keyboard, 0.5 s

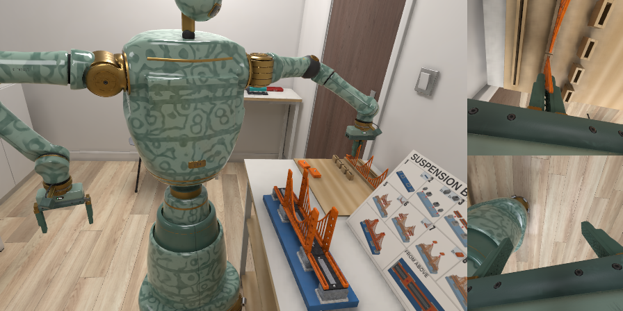R -461 586 686, 0 100 0, -92 0 -40, 110. L 561 522 1145, 0 100 1, -100 0 -8, 4. Base. Camera 1376, 2 44 90, 100 -5 0

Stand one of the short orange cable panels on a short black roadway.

L> r36 z2
